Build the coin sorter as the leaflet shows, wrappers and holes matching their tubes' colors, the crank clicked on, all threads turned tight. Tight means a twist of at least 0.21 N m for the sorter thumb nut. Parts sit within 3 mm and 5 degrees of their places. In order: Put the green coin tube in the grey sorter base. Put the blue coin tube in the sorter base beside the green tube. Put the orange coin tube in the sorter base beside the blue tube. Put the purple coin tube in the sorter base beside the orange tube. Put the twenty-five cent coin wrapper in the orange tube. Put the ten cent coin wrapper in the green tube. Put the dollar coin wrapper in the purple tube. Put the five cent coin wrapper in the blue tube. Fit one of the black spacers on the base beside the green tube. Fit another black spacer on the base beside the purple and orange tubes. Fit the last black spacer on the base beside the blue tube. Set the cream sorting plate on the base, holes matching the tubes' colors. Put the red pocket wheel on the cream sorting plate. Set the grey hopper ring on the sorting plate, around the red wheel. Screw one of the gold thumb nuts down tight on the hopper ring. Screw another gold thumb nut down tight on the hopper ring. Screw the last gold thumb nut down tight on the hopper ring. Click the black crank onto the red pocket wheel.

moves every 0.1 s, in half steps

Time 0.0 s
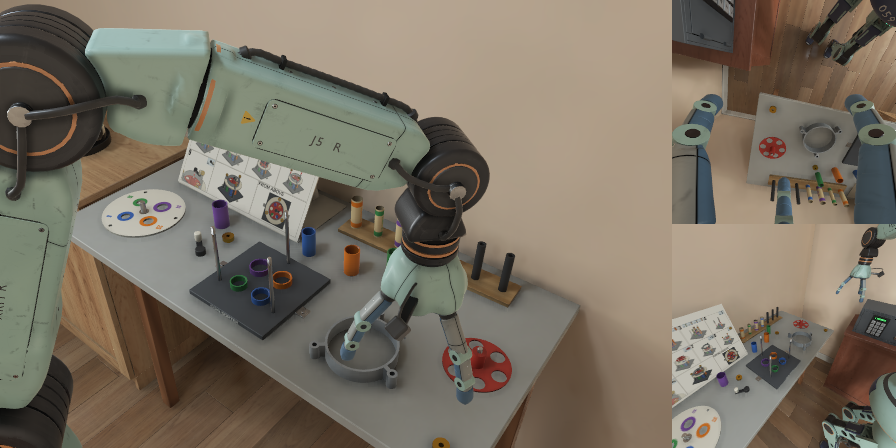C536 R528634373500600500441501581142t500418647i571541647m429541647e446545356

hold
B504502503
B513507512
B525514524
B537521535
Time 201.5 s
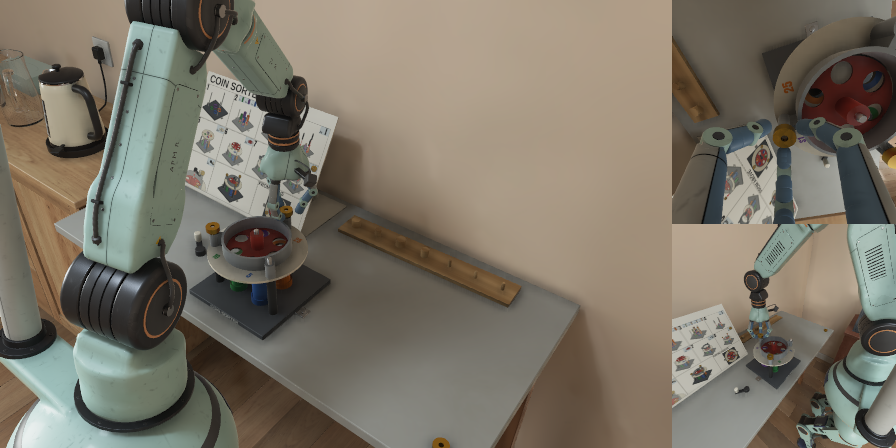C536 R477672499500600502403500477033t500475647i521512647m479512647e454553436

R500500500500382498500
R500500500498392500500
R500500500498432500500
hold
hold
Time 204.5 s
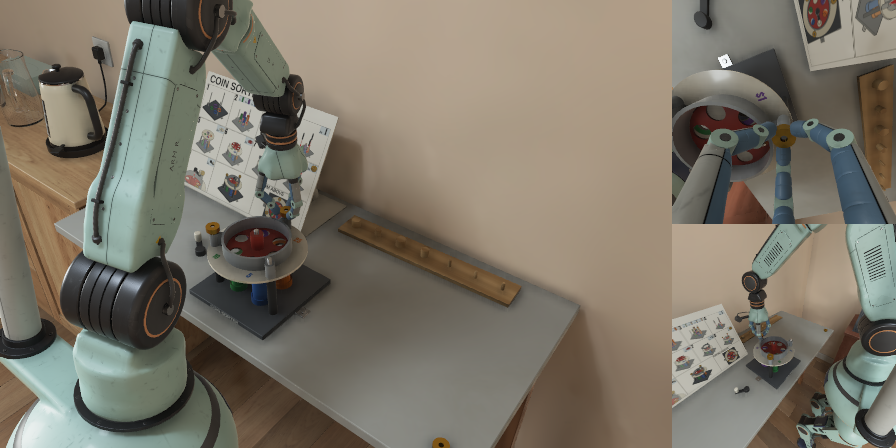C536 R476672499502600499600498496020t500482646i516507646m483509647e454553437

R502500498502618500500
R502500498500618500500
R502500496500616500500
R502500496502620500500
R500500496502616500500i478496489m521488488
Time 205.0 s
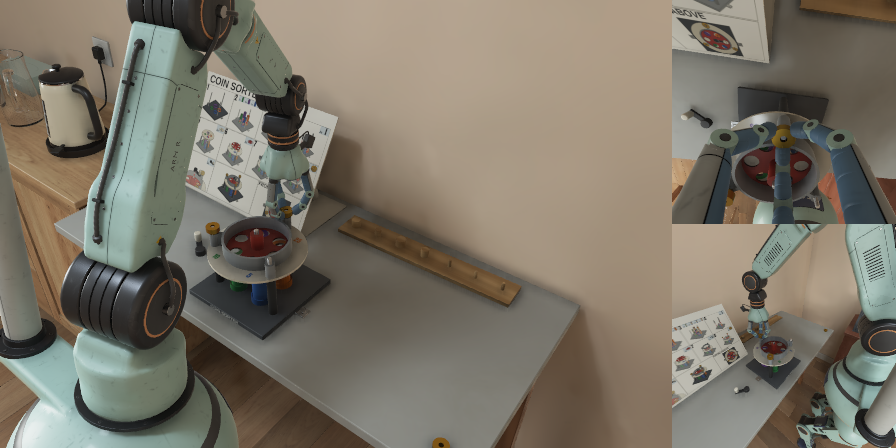C536 R477672499500600500542500409020t500482646i515508646m483508647e454553437

R500500498500610500500
R500500498500570500500
R500500498500524500500
Rt500512494i481497491m519490490
Rt500511495i483498492m517491491
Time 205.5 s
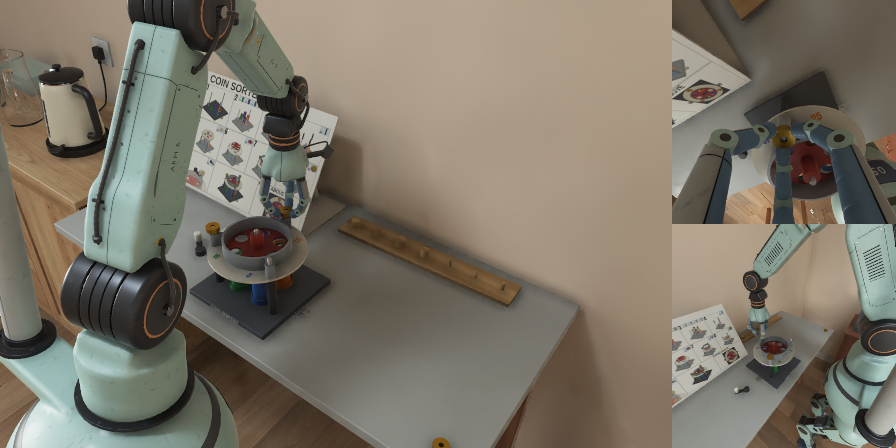C536 R477672499500600500490500400020t500482646i515509646m482509647e454553436

Rt500509496i487496494m514493494
R498500498500496500500t500503499i495499498m505497498
R498500498500494500500t500499500i501500500m499500500
R498500498500494500500t500497500i502502500m498501500
R498500500500486500500t500496500i504503500m496503500
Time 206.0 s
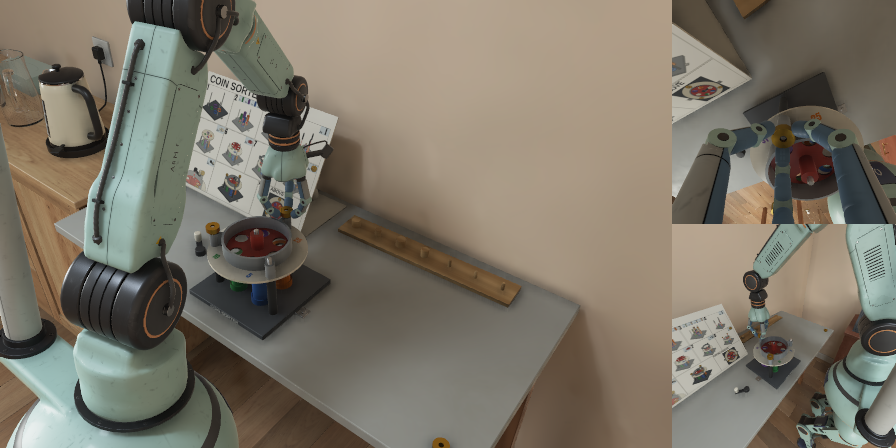C536 R477672499500600500495500400025t500479647i517509646m480509647e454553436

R500500500500446500500t500495500i505504500m496504500
R500500500498404498500t500496500m498503500
R500500500498386498500t500498500
R500500500500384500500
R500500500500384500500
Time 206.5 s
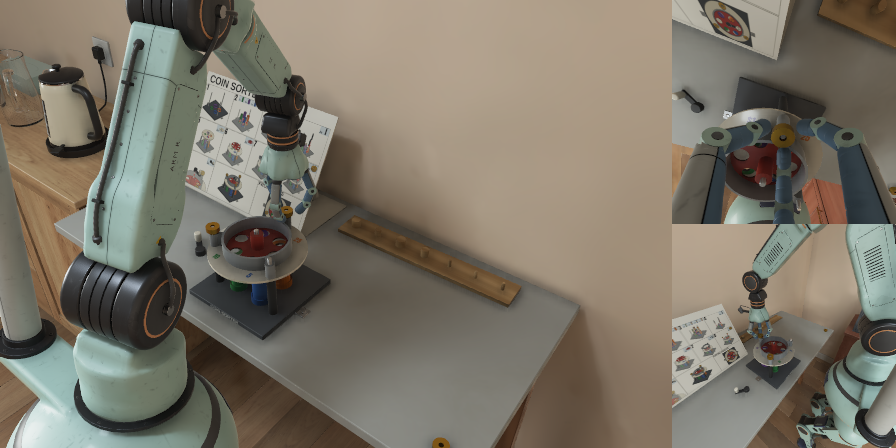C536 R477672499501600499568499427034t500475647i522513646m478513647e454553437

R500500500500382500500
R500500500498384500500
R500500500498382500500
R500500500500384500500
R500500500500382500500
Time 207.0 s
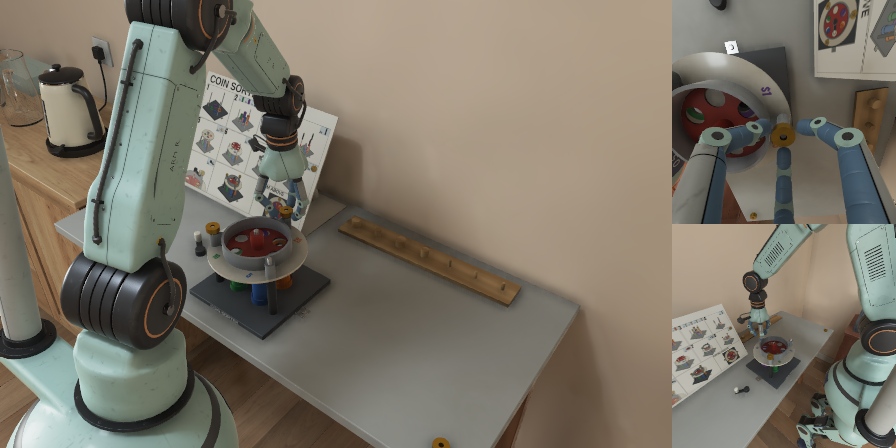C536 R477672499502600500596498528034t500475647i522513646m478513647e454553436

R500500500498382500500
R500500500498380500500
R500500500500382500500
R500500500500382500500
R500500500500382500500
